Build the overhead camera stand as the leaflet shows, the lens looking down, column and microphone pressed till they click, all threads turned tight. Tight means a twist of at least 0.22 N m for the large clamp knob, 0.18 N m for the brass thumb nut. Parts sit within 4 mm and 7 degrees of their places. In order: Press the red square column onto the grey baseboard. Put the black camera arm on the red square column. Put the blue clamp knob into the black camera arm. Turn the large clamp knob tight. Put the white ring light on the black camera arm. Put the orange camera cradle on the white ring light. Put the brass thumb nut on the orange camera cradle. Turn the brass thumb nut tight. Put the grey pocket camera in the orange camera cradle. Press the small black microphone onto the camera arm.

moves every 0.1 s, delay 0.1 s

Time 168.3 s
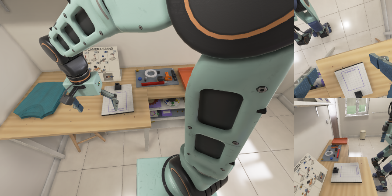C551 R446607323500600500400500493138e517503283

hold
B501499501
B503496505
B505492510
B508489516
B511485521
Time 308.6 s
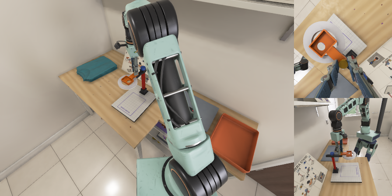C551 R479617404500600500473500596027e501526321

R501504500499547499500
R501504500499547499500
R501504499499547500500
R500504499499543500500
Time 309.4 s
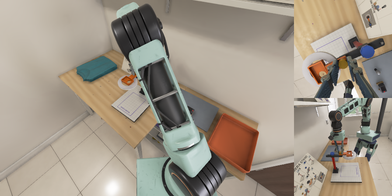C551 R479617404500600501574499567026e495528319

R500503500
R500501500
R499498500499499500516
hold
hold
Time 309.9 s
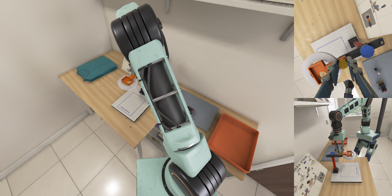C551 R479617404501600500575499567027e495529319

hold
hold
hold
R502499499
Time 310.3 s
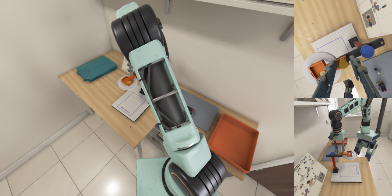C551 R479617404500600500574500567042e495529320

R503499498500500500460
R502499499500500500460
R500500500500500500461
hold
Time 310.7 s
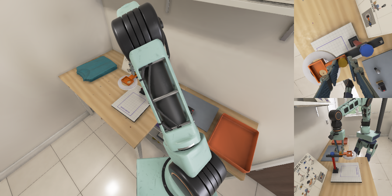C551 R479616403500600500574500567026e495528319

hold
hold
R500501500500501500500
R500501500500506500500
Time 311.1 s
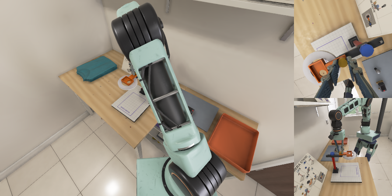C551 R479616403500600500574500567026e495528319

R500501500500511500500
R501502500500513500500
R500502500500513500500
R500502499499509500500
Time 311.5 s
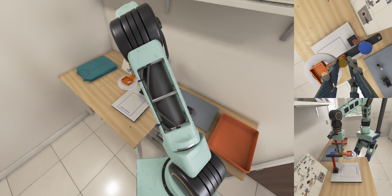C551 R480616404500600501583499556026e494528319

hold
hold
R499501500
R499500500500502500516
hold
